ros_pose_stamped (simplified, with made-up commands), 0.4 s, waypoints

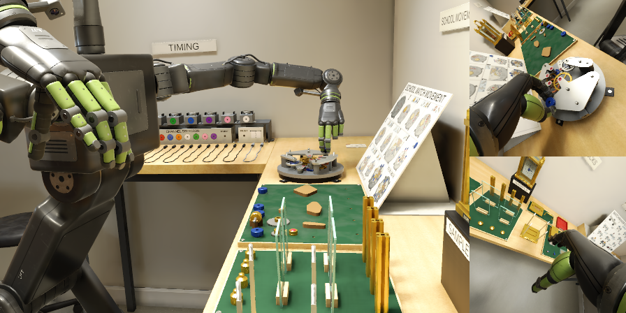R 350 -456 255, 0 0 -100, 100 0 0, 96, tips 15 -12 123, 21 106 124, 4 106 125, -13 107 122, -28 104 102. L 459 515 66, 1 0 -100, -14 99 0, 16, tips 16 -31 125, 24 -63 125, 6 -62 126, -10 -43 56, -22 -42 51. Base. Camera 684 -835 344, -36 91 -21, 93 35 -5
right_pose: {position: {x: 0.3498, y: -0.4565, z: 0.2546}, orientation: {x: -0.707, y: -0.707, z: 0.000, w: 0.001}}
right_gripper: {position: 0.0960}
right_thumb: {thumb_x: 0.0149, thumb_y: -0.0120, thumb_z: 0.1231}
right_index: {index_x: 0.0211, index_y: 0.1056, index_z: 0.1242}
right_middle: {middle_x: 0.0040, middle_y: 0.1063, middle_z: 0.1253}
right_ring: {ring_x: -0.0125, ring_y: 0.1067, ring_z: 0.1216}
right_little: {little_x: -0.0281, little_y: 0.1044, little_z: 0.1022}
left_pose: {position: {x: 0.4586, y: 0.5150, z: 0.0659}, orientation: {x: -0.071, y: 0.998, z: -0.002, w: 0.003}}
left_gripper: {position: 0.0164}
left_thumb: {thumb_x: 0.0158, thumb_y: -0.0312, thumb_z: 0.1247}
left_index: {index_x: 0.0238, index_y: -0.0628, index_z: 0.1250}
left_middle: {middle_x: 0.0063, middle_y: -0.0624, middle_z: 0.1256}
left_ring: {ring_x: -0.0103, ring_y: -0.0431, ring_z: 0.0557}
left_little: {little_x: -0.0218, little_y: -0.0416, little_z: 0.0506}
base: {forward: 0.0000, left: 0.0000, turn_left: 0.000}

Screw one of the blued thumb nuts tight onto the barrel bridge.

right_pose: {position: {x: 0.3498, y: -0.4570, z: 0.2543}, orientation: {x: -0.707, y: -0.707, z: 0.000, w: 0.001}}
left_pose: {position: {x: 0.4585, y: 0.5149, z: 0.0657}, orientation: {x: -0.282, y: 0.959, z: -0.001, w: 0.001}}
left_gripper: {position: 0.0215}
left_thumb: {thumb_x: 0.0160, thumb_y: -0.0274, thumb_z: 0.1249}
left_index: {index_x: 0.0238, index_y: -0.0664, index_z: 0.1249}
left_middle: {middle_x: 0.0065, middle_y: -0.0656, middle_z: 0.1260}
left_ring: {ring_x: -0.0105, ring_y: -0.0434, ring_z: 0.0555}
left_little: {little_x: -0.0214, little_y: -0.0416, little_z: 0.0506}
base: {forward: -0.0001, left: 0.0000, turn_left: 0.000}
